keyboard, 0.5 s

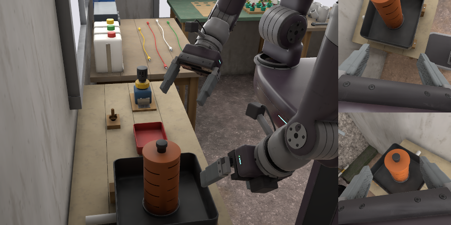R 43 398 755, -45 61 -65, -82 0 57, 94. L 128 461 520, -39 79 47, 92 29 27, 94. Base. Camera 729, 1 51 86, 100 -2 0

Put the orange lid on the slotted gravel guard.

R> d1 r1 w1
